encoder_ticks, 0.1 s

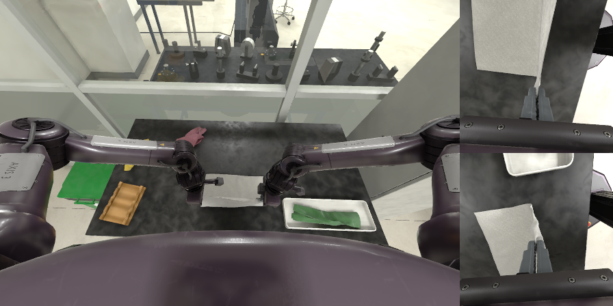R joints 78 42 -121 112 -48 -20 -111, 340 -136 932, 0 12 -99, -99 10 1, 2. L joints 73 34 -113 107 -62 -23 69, 345 121 931, -1 0 -100, -100 1 1, 2. Torso joints 926. Base. Head 0 58. Camera 125 0 1623, 53 0 -85, 0 -100 0
2934,2521,667,3317,1497,1826,783,2,2873,2440,762,3265,1344,1787,2833,2,926,0,0,2048,2048,2707

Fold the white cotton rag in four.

2936,2504,681,3280,1476,1850,808,0,2878,2424,772,3222,1341,1813,2805,0,926,0,0,2048,2048,2707
